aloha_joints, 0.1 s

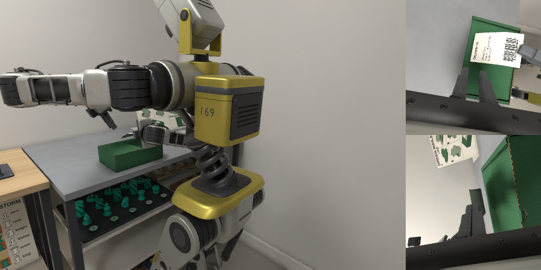R joints 29 6 -79 112 -53 -110 -20, 405 -18 940, 93 -30 -21, -22 0 -98, 0. L joints 86 34 -88 85 -73 67 -44, 503 55 961, -1 -50 -87, -100 1 0, 19. Torso joints 410. Base. Camera -428 494 1217, 65 -71 -29, -73 -68 3
[1.499, 0.586, -1.536, 1.480, -1.277, 1.165, -0.765, 0.17, 0.499, 0.099, -1.383, 1.955, -0.924, -1.917, -0.353, 0.00, 0.410, 0.000, 0.000, 0.000]

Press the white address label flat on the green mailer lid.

[1.499, 0.586, -1.536, 1.480, -1.277, 1.165, -0.765, 0.17, 0.486, 0.104, -1.381, 1.943, -0.932, -1.896, -0.340, 0.00, 0.410, 0.000, 0.000, 0.000]
